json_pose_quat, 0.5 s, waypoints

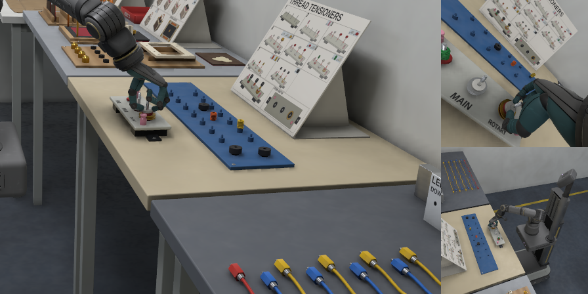R 429 -71 42, -3 1 -100, 99 -10 -4, 8, tips 14 24 91, 15 52 92, 6 38 53. Base. Camera 35 -1536 470, 34 89 -31, 94 -33 8
{"arm": {"position": [0.429, -0.071, 0.042], "rotation": [0.017, -0.740, -0.672, 0.008], "gripper": 0.008, "thumb": [0.014, 0.024, 0.091], "index": [0.015, 0.052, 0.092], "middle": [0.006, 0.038, 0.053]}, "base": [0.000, 0.000, 0.000]}

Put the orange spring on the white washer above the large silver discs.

{"arm": {"position": [0.430, -0.071, 0.066], "rotation": [0.016, -0.739, -0.673, 0.008], "gripper": 0.018, "thumb": [0.014, 0.018, 0.091], "index": [0.014, 0.059, 0.092], "middle": [0.006, 0.037, 0.057]}}
